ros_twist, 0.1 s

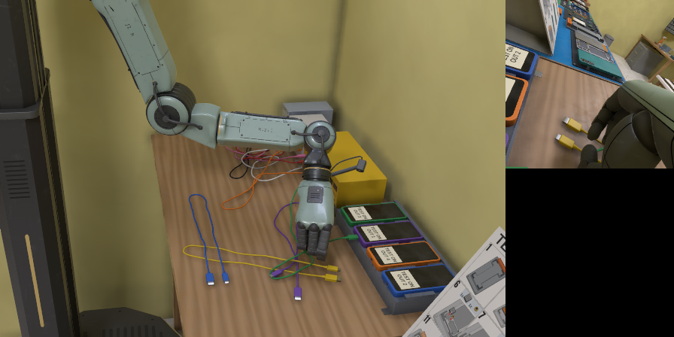R 524 -284 32, 7 -11 -99, -40 -91 8, 1, tips 22 42 129, 24 71 130, 8 52 90, -13 48 80. Base. Camera 127 -1262 830, 20 85 -49, 98 -20 5

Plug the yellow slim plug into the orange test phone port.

twist: {linear: {x: -0.001, y: 0.001, z: -0.004}, angular: {x: 0.00, y: 0.00, z: 0.00}}
gripper: {position: 0.001}
thumb: {thumb_x: 0.000, thumb_y: 0.000, thumb_z: 0.000}
index: {index_x: 0.000, index_y: 0.000, index_z: 0.000}
middle: {middle_x: 0.000, middle_y: 0.000, middle_z: 0.000}
ring: {ring_x: 0.000, ring_y: 0.000, ring_z: 0.000}
cmd_vel: {linear: {x: 0.000, y: 0.000}, angular: {z: 0.00}}
